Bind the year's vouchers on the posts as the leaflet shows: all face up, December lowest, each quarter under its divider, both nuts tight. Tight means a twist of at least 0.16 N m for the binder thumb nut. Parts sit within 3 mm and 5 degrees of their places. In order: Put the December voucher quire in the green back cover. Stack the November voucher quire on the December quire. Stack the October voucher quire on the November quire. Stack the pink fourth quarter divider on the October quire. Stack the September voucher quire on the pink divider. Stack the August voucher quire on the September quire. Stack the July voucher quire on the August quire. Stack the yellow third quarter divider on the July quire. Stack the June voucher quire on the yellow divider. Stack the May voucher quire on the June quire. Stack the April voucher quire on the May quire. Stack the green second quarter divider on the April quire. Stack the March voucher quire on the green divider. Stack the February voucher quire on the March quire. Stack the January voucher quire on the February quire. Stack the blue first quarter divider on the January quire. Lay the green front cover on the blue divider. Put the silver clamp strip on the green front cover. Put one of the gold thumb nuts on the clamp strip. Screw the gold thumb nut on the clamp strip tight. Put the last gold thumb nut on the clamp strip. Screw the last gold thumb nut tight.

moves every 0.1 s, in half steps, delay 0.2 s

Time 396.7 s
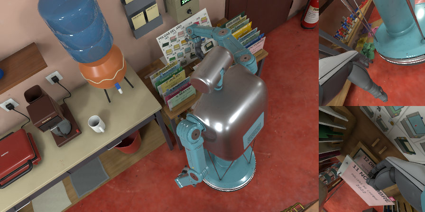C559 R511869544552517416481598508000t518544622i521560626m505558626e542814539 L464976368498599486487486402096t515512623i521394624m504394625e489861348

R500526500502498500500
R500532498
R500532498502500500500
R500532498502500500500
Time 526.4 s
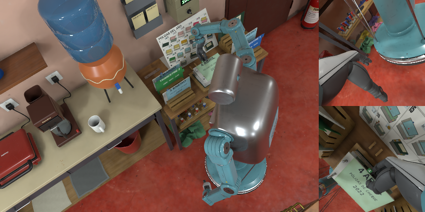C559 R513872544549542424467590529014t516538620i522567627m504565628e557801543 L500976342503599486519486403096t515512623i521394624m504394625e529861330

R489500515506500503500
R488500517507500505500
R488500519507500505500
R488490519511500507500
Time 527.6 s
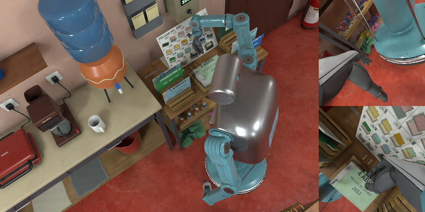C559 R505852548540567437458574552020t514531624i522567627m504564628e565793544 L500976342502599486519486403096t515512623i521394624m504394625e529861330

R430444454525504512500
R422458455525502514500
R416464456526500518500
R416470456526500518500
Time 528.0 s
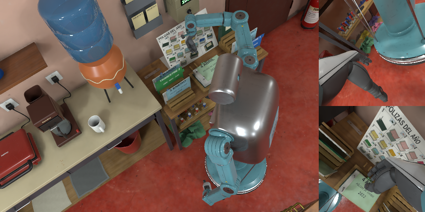C559 R492838539533579449456561566021t514530624i522567627m504564628e560787544 L500976342502599486519486403096t515512623i521394624m504394625e529861330

R414472456526500518500e439474488
R414472456526500520500e434468482
R416474456528500520500e434474478
R417476453528500520500
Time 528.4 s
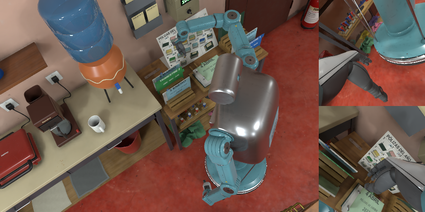C559 R474831530523591466450541576021t514530624i522567627m504564628e547783542 L500976342503599486519486403096t515512623i521394624m504394625e529861330

R421480451528500520500
R431486450530500519500
R445492447530500521500
R469504445530500521500
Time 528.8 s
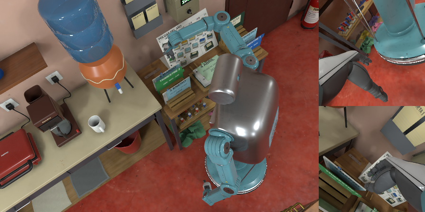C559 R455826521510598485446517582021t514530624i522567627m504564628e532778536 L500976342503599486519486403096t515512623i521394624m504394625e529861330

R489514445530500519500e464490475
R500518454524500516500
R503514466517500512500
R504510482
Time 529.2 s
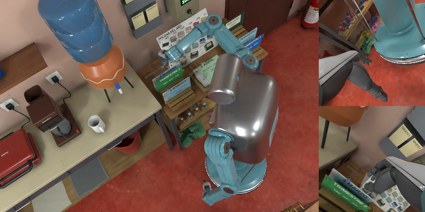C559 R447827511495600508445491583021t514530624i522567627m504564628e522776530 L500976342503599486519486403096t515512623i521394624m504394625e529861330

R501502494502500502500
hold
hold
R502518498504500502500t501503500i499491498m501494498
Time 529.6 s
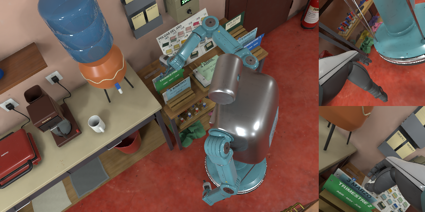C559 R447828506489598516446481582021t514530624i522567627m504564628e519776528 L500976342503599486519486403096t515512623i521394624m504394625e529861330

R504536496509500505500t501505500
R505544493509500507500m500495498
R505544493509500505500t501500500i500499500
R505542493509500505500t500503499i500497499m500498499
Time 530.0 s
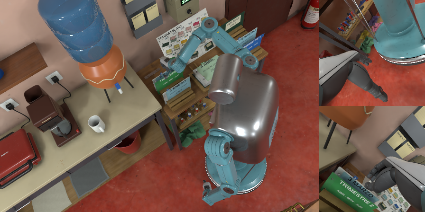C559 R448833506487597520447476581011t515533624i521559625m504559626e518778528 L500976342503599486519486403096t515512623i521394624m504394625e529861330

R503540494509500505500t500501500i500499500m500499500
R502534496t500502500i500499500e489514495
R502530498t500506498i500496499m500498499e491510495
R500526500t500501500i500501500m500501500
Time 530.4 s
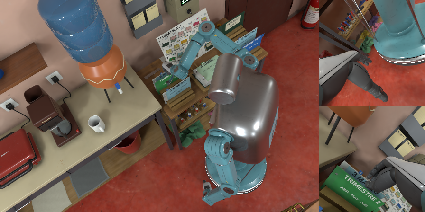C559 R449842505483595525448470580007t515535624i521557625m504557625e515783527 L500976342503599486519486403096t515512623i521394624m504394625e529861330

R500524502
R500524502i500502501
R500520500
R500516500
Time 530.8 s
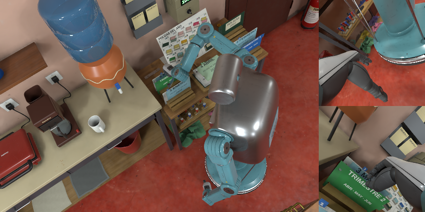C559 R449847505483595525448470580006t515536624i521558625m504558625e514786526 L500976342503599486519486403096t515512623i521394624m504394625e529861330

R502514500
R502514496
R503514494
R504510496
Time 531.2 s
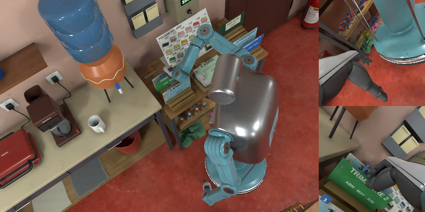C559 R449851505483595526448470580007t515536624i521557626m504558625e513788526 L500976342503599486519486403096t515512623i521394624m504394625e529861330

R502504498
hold
hold
Rt502513496
Rt502514495
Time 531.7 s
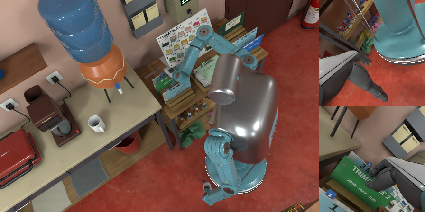C559 R449852504483595526448469580007t515536624i521557626m504558625e513789526 L500976342503599486519486403096t515512623i521394624m504394625e529861330

Rt502513495
Rt502513494
Rt502513494
Rt502513493
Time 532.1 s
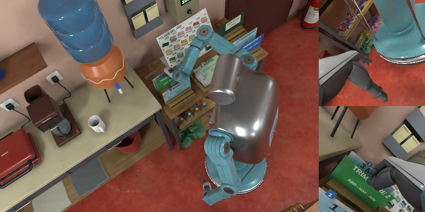C559 R449852504483595525448470580000t517546621i521559626m504559626e513789526 L500976342503599486519486403096t515512623i521394624m504394625e529861330

Rt502512493
hold
Rm500496499
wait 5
R498498502
hold
hold
R502486498
R505470493
